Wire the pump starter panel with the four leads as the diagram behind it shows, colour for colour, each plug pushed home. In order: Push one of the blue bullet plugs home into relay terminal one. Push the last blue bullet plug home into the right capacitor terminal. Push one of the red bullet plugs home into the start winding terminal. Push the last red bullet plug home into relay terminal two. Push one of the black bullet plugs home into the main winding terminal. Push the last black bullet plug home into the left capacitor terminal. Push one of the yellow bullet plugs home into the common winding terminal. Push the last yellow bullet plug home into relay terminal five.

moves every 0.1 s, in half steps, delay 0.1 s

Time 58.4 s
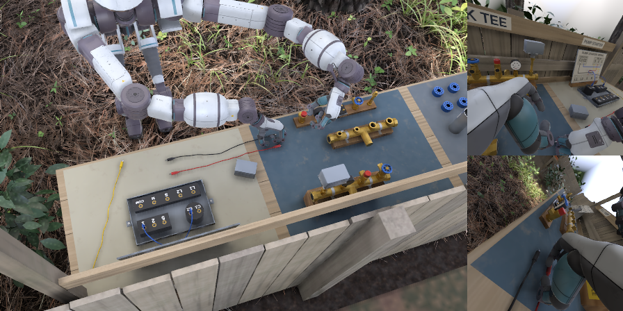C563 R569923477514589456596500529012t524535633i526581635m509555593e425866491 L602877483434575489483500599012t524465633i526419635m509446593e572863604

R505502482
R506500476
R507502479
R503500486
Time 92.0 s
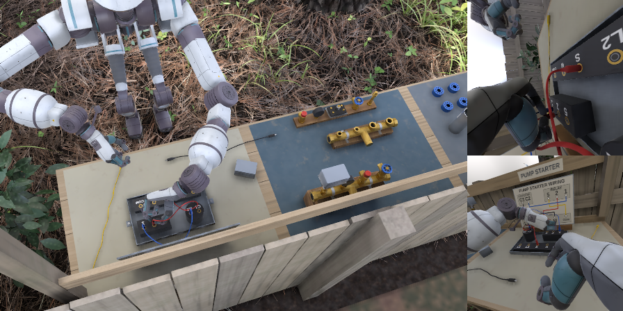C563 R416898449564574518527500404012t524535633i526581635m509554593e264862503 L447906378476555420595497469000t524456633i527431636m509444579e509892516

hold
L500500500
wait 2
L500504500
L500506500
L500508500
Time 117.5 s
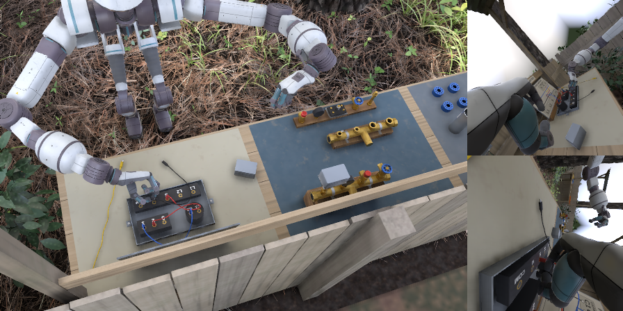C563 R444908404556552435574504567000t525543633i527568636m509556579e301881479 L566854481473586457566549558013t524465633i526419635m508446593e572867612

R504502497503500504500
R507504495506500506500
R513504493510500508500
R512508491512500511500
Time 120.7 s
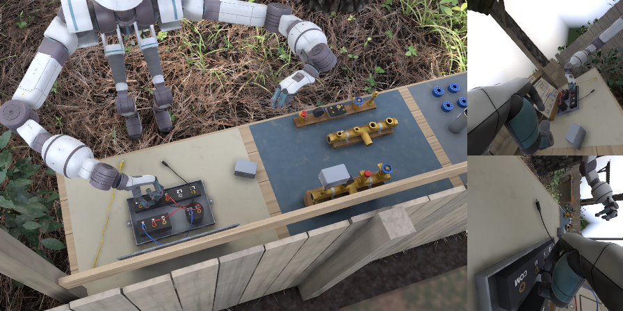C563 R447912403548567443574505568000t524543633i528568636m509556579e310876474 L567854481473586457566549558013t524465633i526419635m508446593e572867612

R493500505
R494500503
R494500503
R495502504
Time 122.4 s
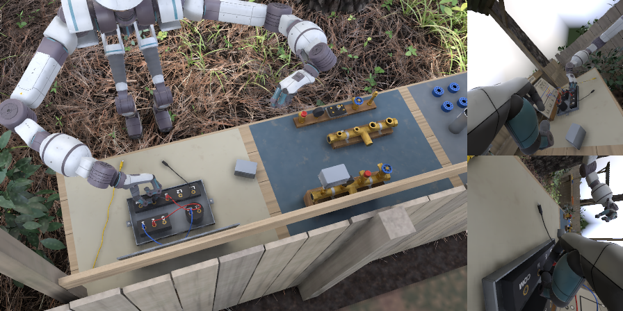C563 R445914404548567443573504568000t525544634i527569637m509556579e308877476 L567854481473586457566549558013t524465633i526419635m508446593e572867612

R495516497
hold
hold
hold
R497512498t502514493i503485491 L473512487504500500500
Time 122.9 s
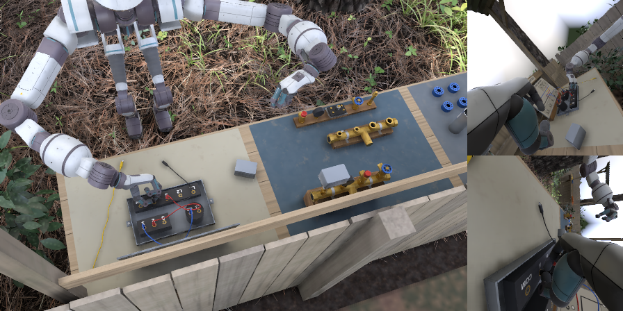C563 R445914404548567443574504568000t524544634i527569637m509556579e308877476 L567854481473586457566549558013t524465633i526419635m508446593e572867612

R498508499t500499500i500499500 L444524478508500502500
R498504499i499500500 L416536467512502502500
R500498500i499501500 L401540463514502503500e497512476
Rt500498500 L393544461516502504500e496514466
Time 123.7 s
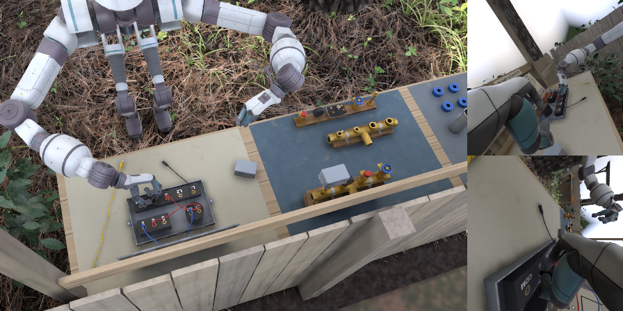C563 R445914405548567443574505568007t524538634i526575636m509555581e308877476 L528871468468592477564539566013t524465633i526419635m508446593e570873599

R468476537506502501500t500496500m500500507 L395550462519502506500
R461474542523508508500t500499500m500500507 L394550464519502506500
R465474538541516516500t500502500m500499506 L396554465519502506500
R472474530552520522500e509450489 L400558462522502505500e475522429
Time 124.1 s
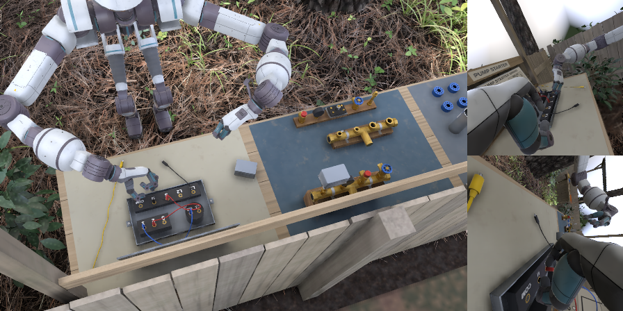C563 R437909413541577451577499563013t524534634i526581635m509555591e302871477 L506882461463593491564532570013t524465633i526419635m508446593e566878585

R475474525554522523500m500500502e517450486 L402562462524502506500e472520427
R474474522554524523500e521454487 L401562463526502507500e468522425
R473474519554524523500e523460488 L400566465527502508500e463528422
R471474516550526526500 L403570464531502510500e457530421
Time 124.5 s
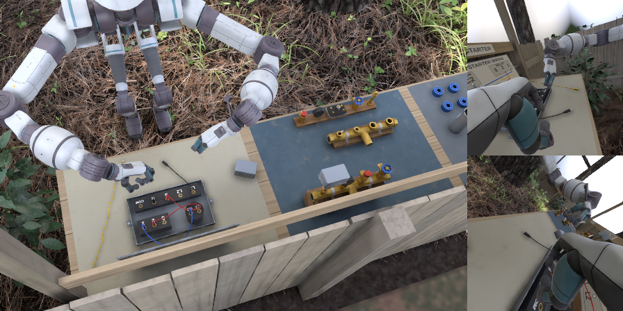C563 R431905419521595479588491547012t524535634i526581635m509555592e305861475 L485895454458590509564522574013t524465633i526419635m508446593e560883569

R468472512545530525500 L409576466535504511500e452532421
R462470511544534520500 L419586469540504511500e445536421
R453474506543538513500 L430592474543504513500e442542427
R452476496546536507500 L451580482535504511500e453536449
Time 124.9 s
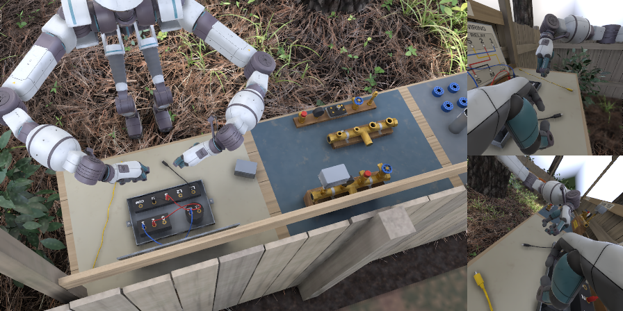C563 R422899422506600508597492522012t524536634i526581635m509555592e305855475 L468912449452580535565506576013t524465633i526419635m508446593e549890553

R456488494550530505500 L475562491522502505500e472526473
R458494488554526505500 L494532494510500503500
R459498487555524508500 L500514500
R456502485556522511500 L500502500
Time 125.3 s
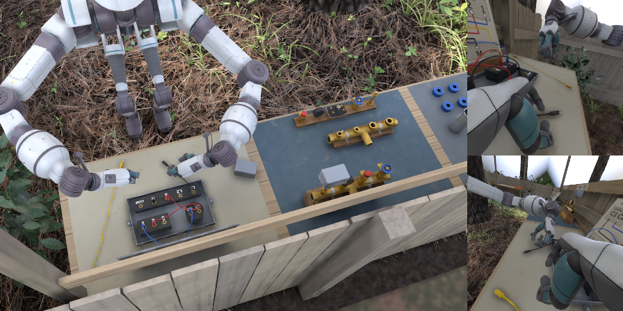C563 R414897422507590543600492499012t524536634i526581635m509555592e305857475 L464920448449574544566500576013t524465633i526419635m508446593e545894549

R454504484552520509500e516514493
R457506483537514507500
R460508485522506505500
R475504491510502503500
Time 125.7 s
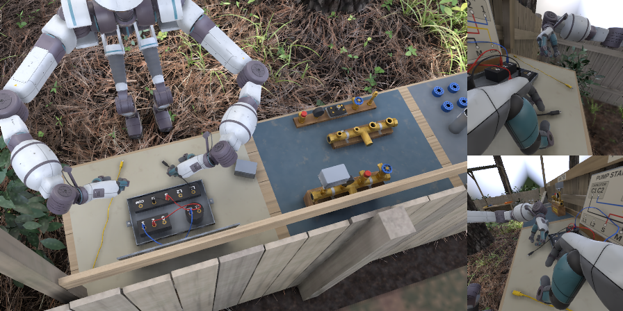C563 R404897419509575565599499487012t524536634i526581635m509555592e307860474 L464920448449574544565500576013t524465633i526419635m508446593e545894549

R489502496
hold
hold
hold
L492504502
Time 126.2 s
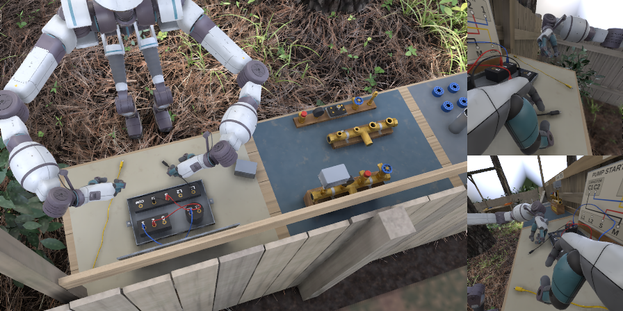C563 R403897419509574566599500487012t524536634i526581635m509555592e307860474 L464920448449574544565500576013t524465633i526419635m508446593e545894549

L481508505
L471514507
L468518508500498500500
L468524505
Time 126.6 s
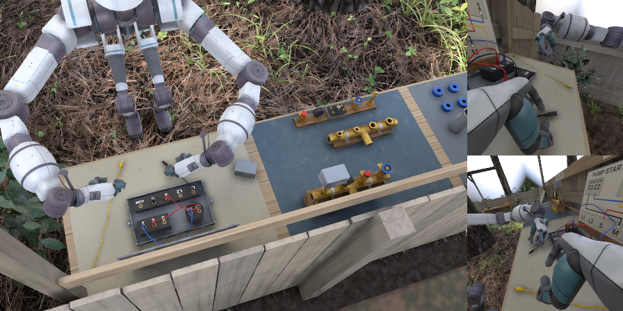C563 R403897419509574566599500487012t524536634i526581635m509555592e307860474 L459923449449574544565500576013t524465633i526419635m508446593e544896549

L470524501
L475520500
L485516498
L494510499500498500500
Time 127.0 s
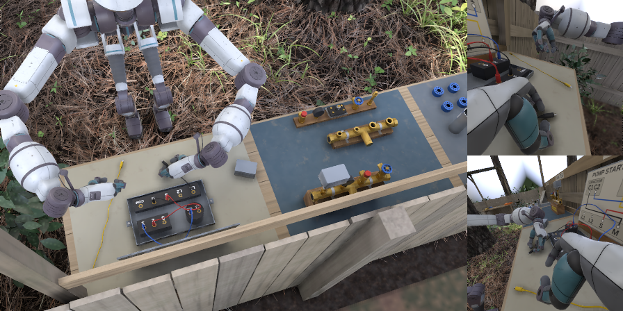C563 R403897419509574566599500487012t524536634i526581635m509555592e307860474 L454927449449574543565500576013t524465633i526419635m508446593e542899548

L498504499
L500502500
Lt500499500
hold
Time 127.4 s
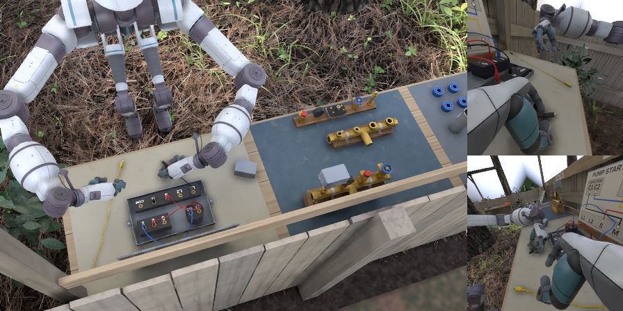C563 R403897419509574566599500487012t524536634i526581635m509555592e307860474 L454927449449574543564500577013t524465633i526419635m508446593e542899548

hold
Lt500497500i500503500
Lt500496500i500504500
L498502499i501504500
Lt499497500i500504500
Lt499498500i500504500
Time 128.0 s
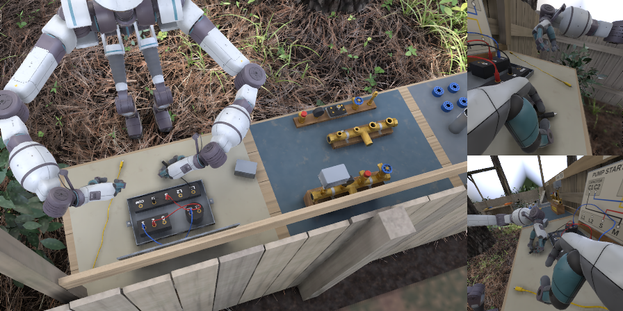C563 R403897419509574566599500487012t524536634i526581635m509555592e307860474 L454928449449574543564500577007t525461633i527423635m508446593e542899548

Li500504500
Lt499497500i500504500
Lt499497500i500504500
Lt499496500i500504500
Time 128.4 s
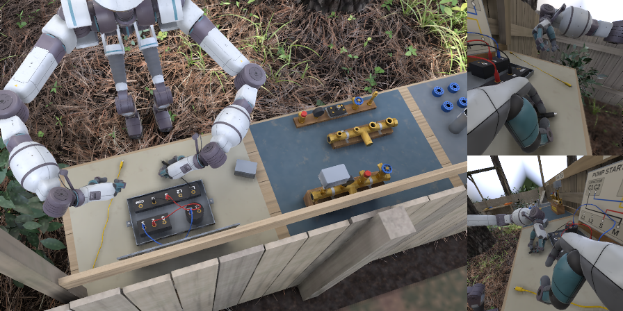C563 R403897419509574566599500487012t524536634i526581635m509555592e307860474 L454928449449574543564500577002t525459633i527427635m508446593e542899548

Lt499496500i500505500
Lt500496500i500499500
Lt499500500i500501500
Lt500497498i501504498m500500499
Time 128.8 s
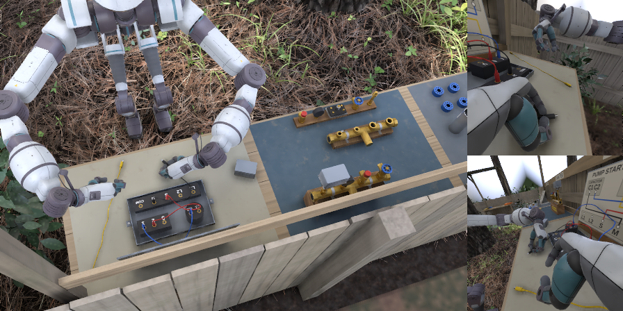C563 R403897419509574566599500487012t524536634i526581635m509555592e307860474 L454927449449574543564500577000t525456633i527429635m508446593e542899548

L500502500m500500497
Lm500500496
Lm500500496
Lt500496498i501505498m500500496
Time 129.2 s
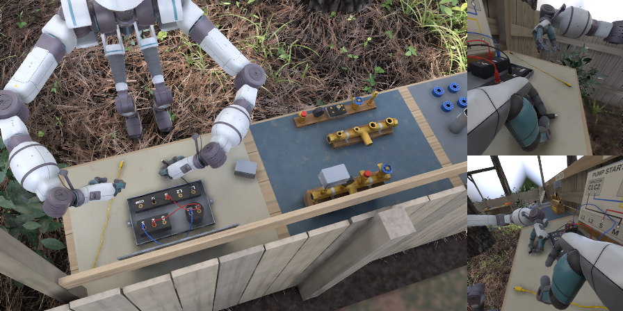C563 R403897419509574566599500487012t524536634i526581635m509555592e307860474 L453928449449574543564500577000t525456633i528430635m508445589e542899548

Lt500495498m500500496
hold
Lt500494498i501506497m500500497
hold
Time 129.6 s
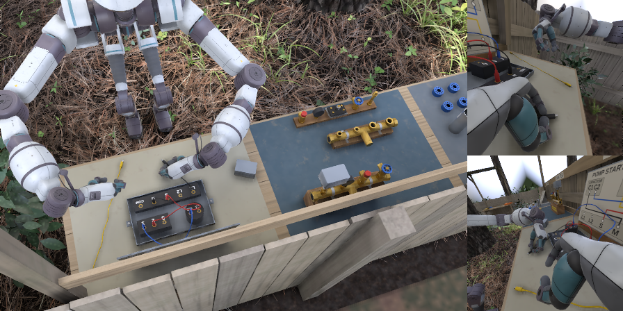C563 R403897419509574566599500487012t524536634i526581635m509555592e307860474 L454928449449574543564500577000t525456633i528431635m508445585e542899548

Lt500493497i501508496m500499497
hold
Lt500492496m500499497
hold
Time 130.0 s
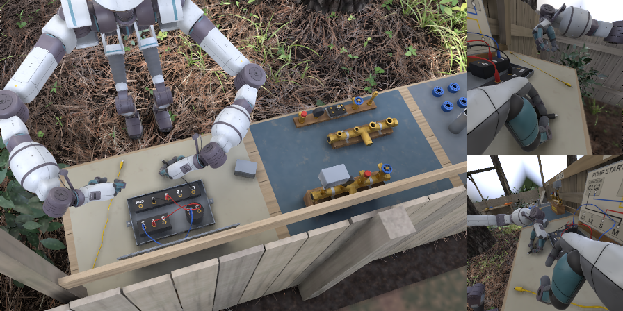C563 R403897419509574566599500487012t524536634i526581635m509555592e307860474 L454927449449574543564500577000t525456633i527431635m508444581e542899548

hold
L501478498491504495500e506480497
L503452495482510492500e508468493
L508426486468518487500i502509495m500500499e506458485
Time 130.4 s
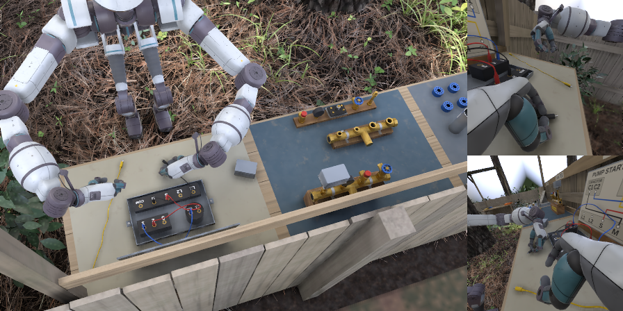C563 R403897419509574566599500487012t524536634i526581635m509555592e307860474 L454923448452578540566503575000t524456633i527431636m508444580e543896548

L512420479457524483500t500494498i501506497e504456481
L518416467452526480500t501495498e500450475
L526418457453528478500t501496498i501504498e492450468
L536422444455532477500i501504498e482448458
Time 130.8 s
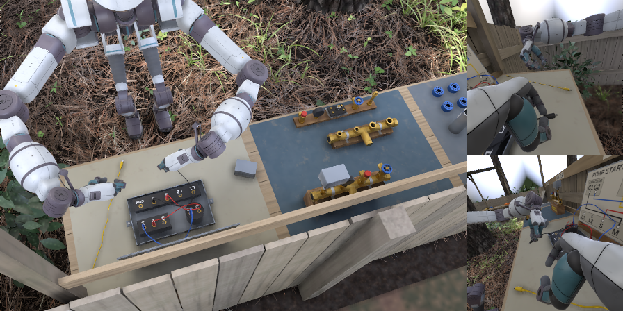C563 R403897419509574566599500487012t524536634i526581635m509555592e307860474 L459907441469593519580514558000t524456634i527431635m508444579e543886543

L541426434460534478500e474446451
L547432423465536481500e463446443
L554440416468536484500t500495498e454446438
L558448409468536491500i501505498e447452439
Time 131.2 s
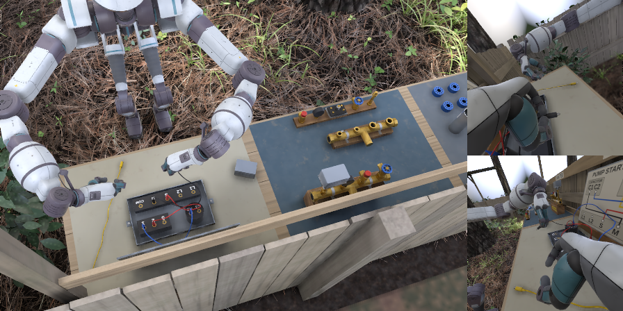C563 R403897419509574566599500487012t524536634i526581635m509555592e307860474 L469893425485599499594515532000t524456633i528431635m508444579e536875532

L560458408468536496500t501494497i501506497e440458439
L560472410462536499500t501493497e443466446
L558484413456536501500t501492496i501507496e447472455
L553496422452534501500e456482464
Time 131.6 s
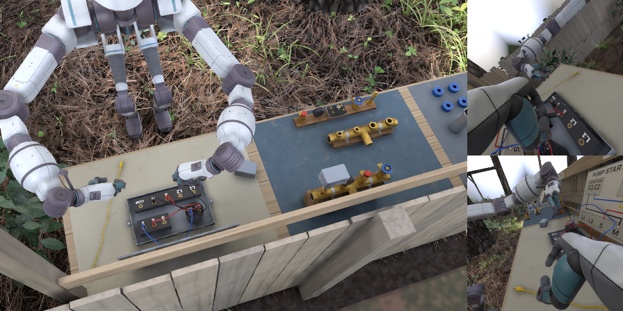C563 R403898419509574566599500487012t524536634i526581635m509555592e307860474 L481886406482596477598519502000t524456633i528432636m508444579e524868520

L547504432449530501500t501491496i501508496e468492475
L541514443447528500500
L534524450445526499500
L529534461445526497500
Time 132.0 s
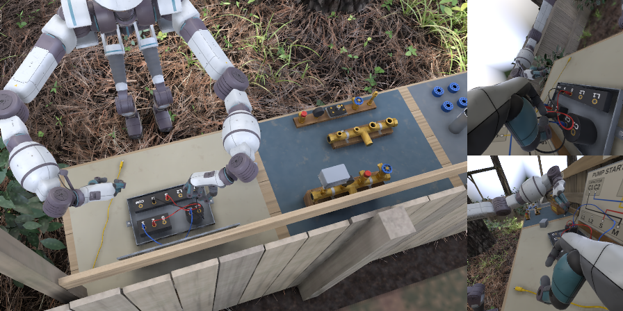C563 R403897419509574566599500487012t524536634i526581635m509555592e307860474 L490888392474582449596515475000t524455633i527431636m508444579e518868516

L522542469449524497500
L517546477464514498500t501493497
L510546487484506500500t501496498i501505497m500500499
R500500500 L503532495i501504498
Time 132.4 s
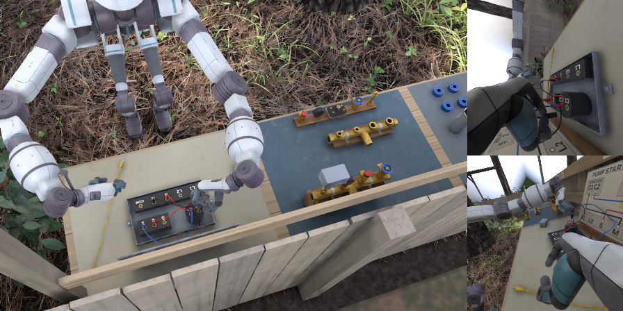C563 R403898419509574566599500487012t524536634i526581635m509555592e307860474 L493897387468567433592505461000t524455633i527431636m508444579e518875517

L501514498498500499500m501500500
Lt500496498m500500501
hold
L500500500
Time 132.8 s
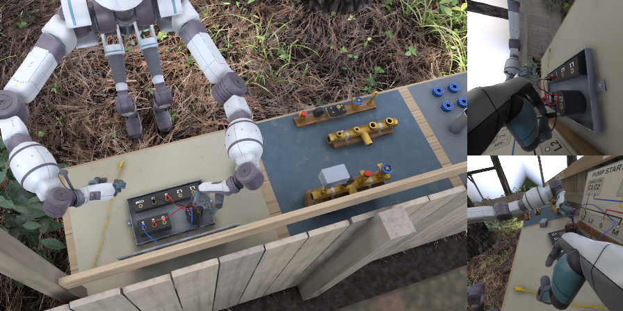C563 R403897419509574566599500487012t524536634i526581635m509555592e307860474 L493898387468566433592505461000t524455633i528431636m509444579e517876517

hold
hold
L501502503496500503500
L501506507490500506500
L500510512485500510500i501505498e531540531
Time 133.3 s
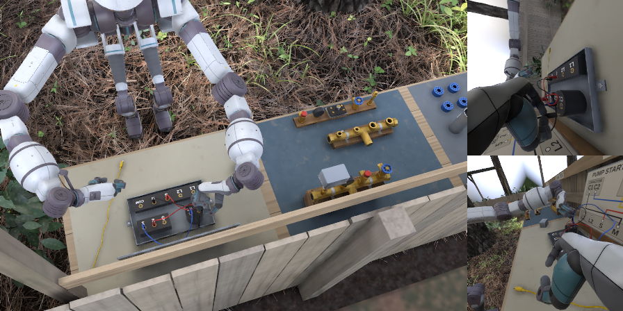C563 R403898419509574566599500487012t524536634i526581635m509555592e307860474 L493899387467564431592505461000t524455633i528431636m508444579e519879519

L497508514483500511500i501504498
L492504514485500510500
L487504516489500508500
L487500511
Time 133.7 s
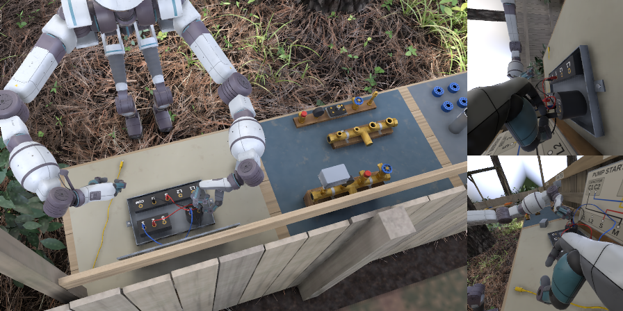C563 R403897419509574566599500487012t524536634i526581635m509555592e307860474 L491899390463555425592507461000t524455633i528431636m508444579e525887525

L489500508
L494500503499502502500
L496502503
hold
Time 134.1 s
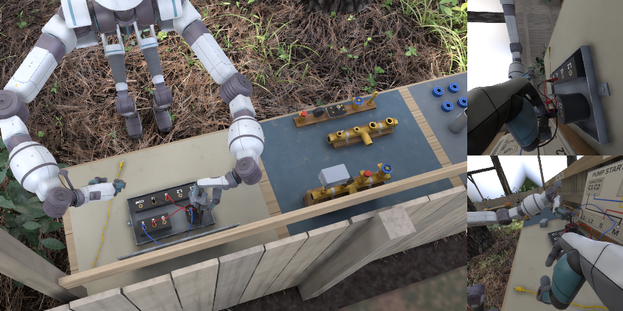C563 R403897419509574566599500487012t524536634i526581635m509555592e307860474 L490900391462553424591507460000t524455633i528431636m508444579e525889526

hold
hold
L500502500504500500500
L500504500508500502500
L500506500
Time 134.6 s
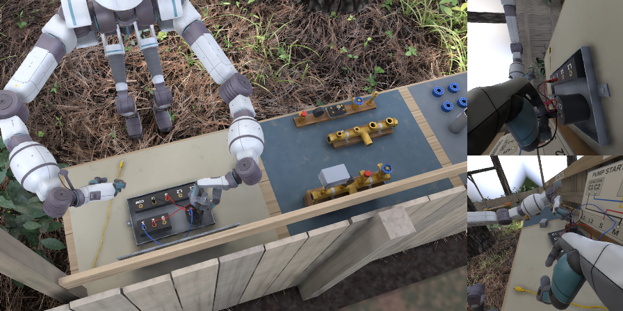C563 R403897419509574566599500487012t524536634i526581635m509555592e307860474 L490900391462555426591509460000t524455633i528431636m508444579e525888526

L500510500
L500510500
L500508500
Lt501496498i500505497
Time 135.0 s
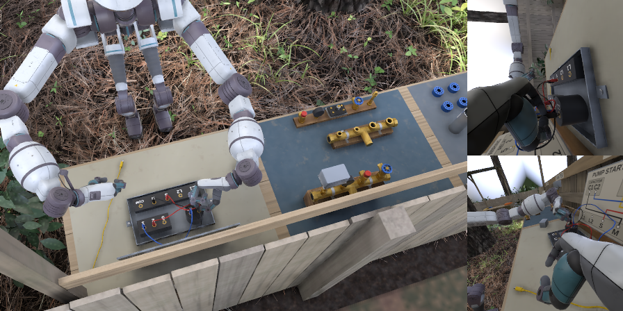C563 R403897419509574566599500487012t524536634i526581635m509555592e307860474 L490901391462555426591510460000t524455633i528431636m508444579e524889525

L498506499503500499500t501495498
Lt502494497i501506496
L498504499500500500500t502493497i502507496
Lt502492497i502508496m500500499
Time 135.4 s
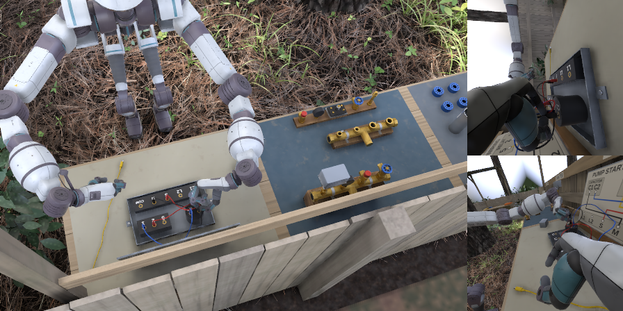C563 R403897419509574566599500487012t524536634i526581635m509555592e307860474 L490901391462556426591510460000t524455633i527431636m508444579e524889525

Lt502491496
Li501509495
L500506500t502489495i501511494m500500501
L503508499t503481490i503518489m500500502
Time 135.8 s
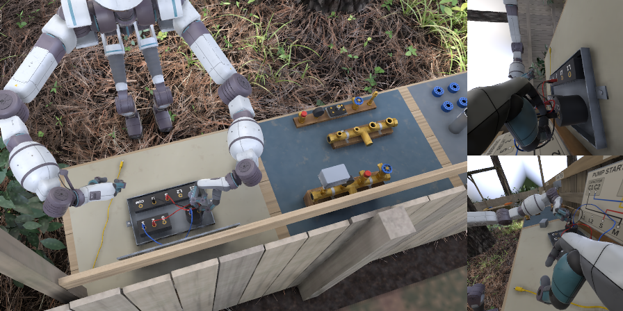C563 R403897419509574566599500487012t524536634i526581635m509555592e307860474 L490902391462556426591510460000t524455633i527431636m509444579e524889525

L504510497t505475484i505524483
L505514496m501500500
L505516496t505474484i506526482m500500499
L506518497
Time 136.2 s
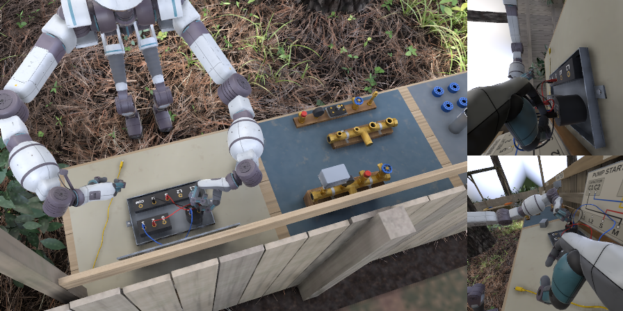C563 R403897419509574566599500487012t524536634i526581635m509555592e307860474 L490902391462556426591510460000t524454633i527431636m509444580e524889525

L506518497
L504518497
L504518497
hold
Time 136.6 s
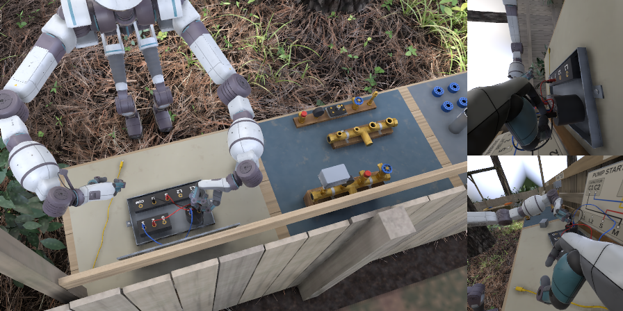C563 R403897419509574566599500487012t524536634i526581635m509555592e307860474 L490903391462555426591510460000t524453633i527431637m509444579e523889525

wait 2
Re500508500
Re503528499 L505518496
Re504544500
Re506546501
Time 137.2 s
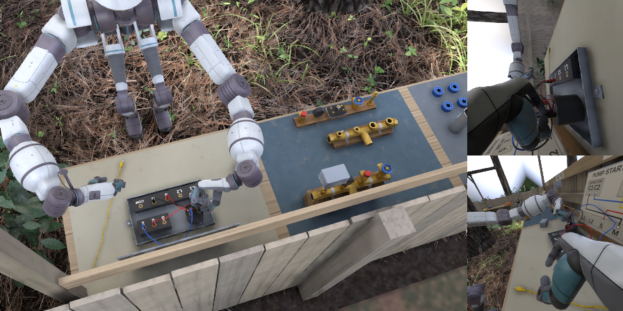C563 R403897419509575566599500487012t524536634i526581635m509555592e307865474 L490903391461556426591510460000t524453633i527430637m509444579e523889525

Re508546502
Re511546501
Re512548502
Re515546502
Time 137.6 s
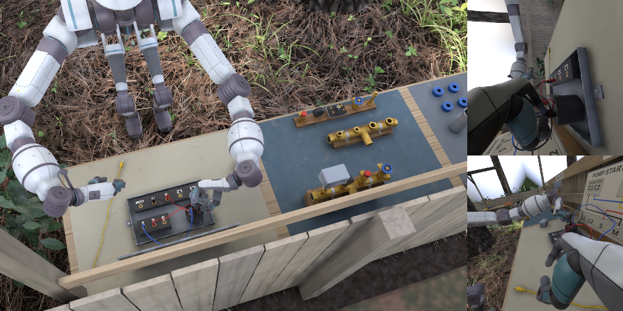C563 R403897419509575566599500486012t524536634i526581635m509555592e309874475 L490903391462556426591510460000t524453633i527430637m509444579e523889525

Re520548502
Re521546503
Re524544502
Re526544503
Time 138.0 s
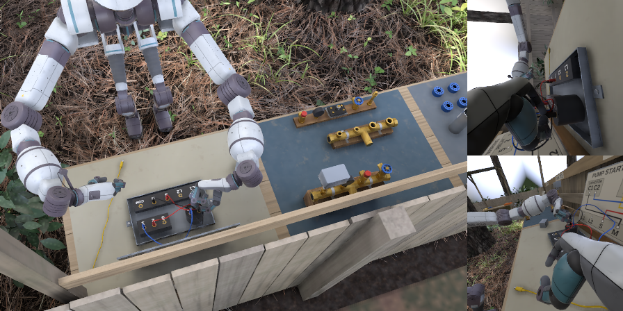C563 R403897419509575566599500486012t524536634i526581635m509555592e313884475 L490903391462556426591510460000t524453633i527430637m509444579e523889525

R501504498e522536501
Re513520501
hold
hold
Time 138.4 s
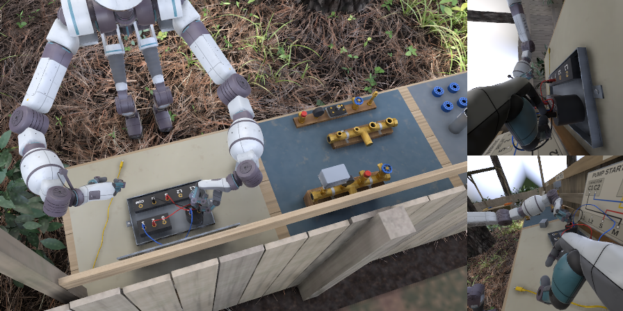C563 R403897419509574566599500486012t524536634i526581635m509555592e316889476 L490903391461556426591510460000t524453633i527430637m509444579e523889525

R499514518 L502514497i506527481
R495528541 L502510497t504480488i505521485m500501502
R489546560 L501504498t502495495i502506493m500501507
R486554570 L499500497t500508500i499491498m500503510
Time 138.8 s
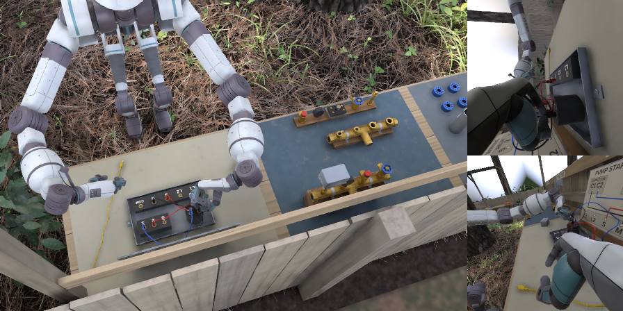C563 R402901425509575566599500487012t524536634i526581635m509555592e309894480 L490903391462556426591510460000t524453633i527430637m509445580e524889525

R486566575e436544545 Lt500512502i499488499m500501510
R489568569e442536543 Lt500514503i498487501
R493560546 L501498503t500506500i499494500m500499504
R496548523 L502496505i500499500m500499502
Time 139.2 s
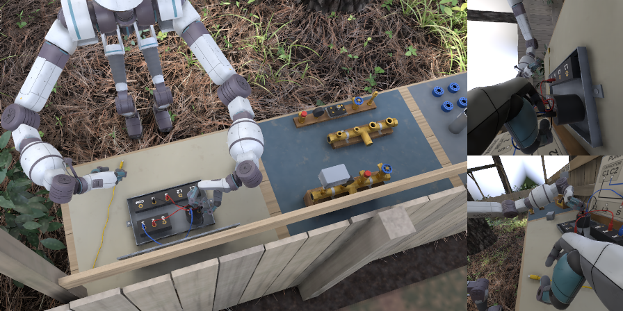C563 R400914439509575566599500487012t524536634i526581635m509555592e298902488 L490903391462556426591510460013t524465635i526418635m509446591e524889525

R498530508 L512490523
R501516503 L524482543505496503500i500501500e546508541
L527478550520484509500
L521480541535474515500
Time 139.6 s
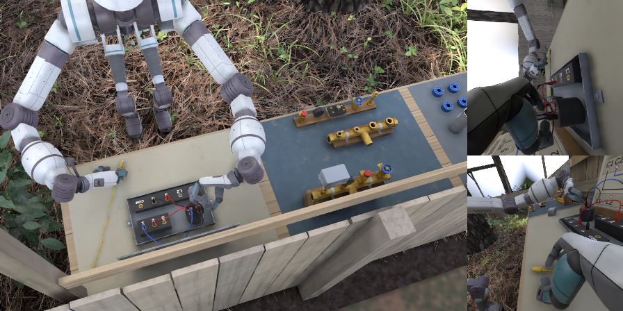C563 R399919441509574566599500486012t524536634i526581635m509555592e297904489 L493900396463558427592512463013t524465633i526418635m509446593e531891532

L513482530544466520500
L511484525546462521500
R498502499 L513484526543460522500e539492538
L512484527541460521500
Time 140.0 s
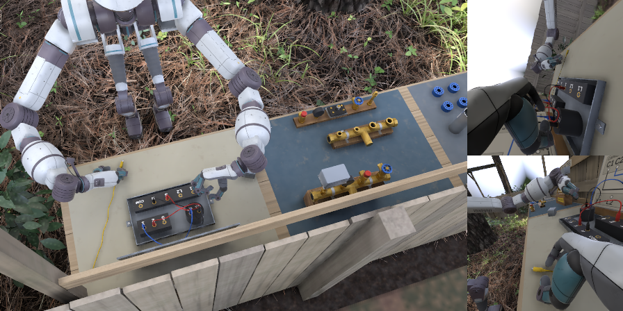C563 R399919441509574566599500487012t524536634i526581635m509555592e297904489 L497897403471574439595532494013t524465633i526418635m509446593e538890539

L510482526539460520500
L507486524539458520500
L505486524538454519500
L502488526536454518500e540472543
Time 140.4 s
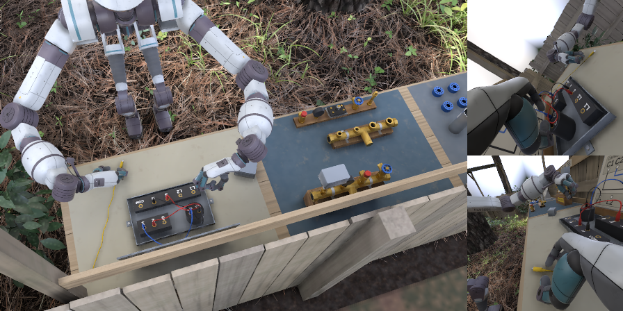C563 R399919441509574566599500487012t524536634i526581635m509555592e297904489 L499894409477585454585541532013t524465633i526418635m509446593e546887547

L501486528533452518500
L500488530530450519500
L495492529527448522500
R500500500 L492494530526448524500
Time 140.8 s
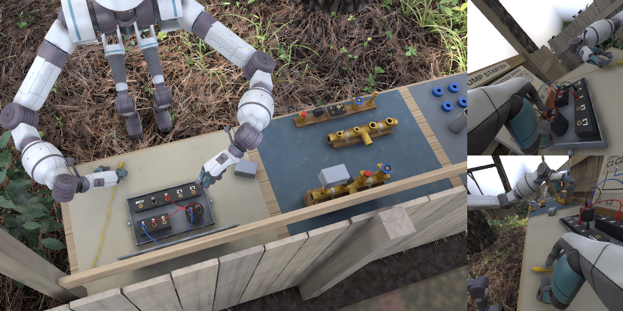C563 R399919441509574566599500487012t524536634i526581635m509555592e297904489 L499892415479592466562539568013t524465633i526418635m509446593e554881556

L490494531523448524500
L486496533521448528500
L482502533519450531500
L479504534518450533500
